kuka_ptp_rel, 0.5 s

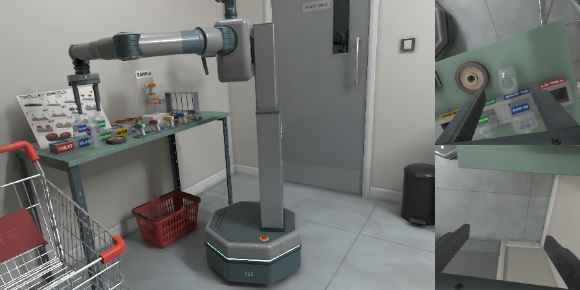R joints 84 103 -73 128 -89 107 -36, 297 -593 1102, -10 -17 -98, 86 -50 0, 126. L joints 89 50 -89 80 -91 90 -5, 683 401 1023, 0 0 -100, 58 81 0, 75. Torso joints 774. Base. Camera -223 1755 1222, 21 -94 -26, -98 -20 -8

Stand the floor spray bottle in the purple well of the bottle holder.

R: PTP_REL {A1 0.05, A2 -0.03, A3 0.10, A4 -0.05, A5 0.08, A6 0.13, A7 -0.01}
L: PTP_REL {A1 -4.59, A2 -0.60, A3 -2.79, A4 -1.03, A5 -1.83, A6 -6.57, A7 -0.21}
L: GRIP(61.9)
SET_torso({t1 -0.8})
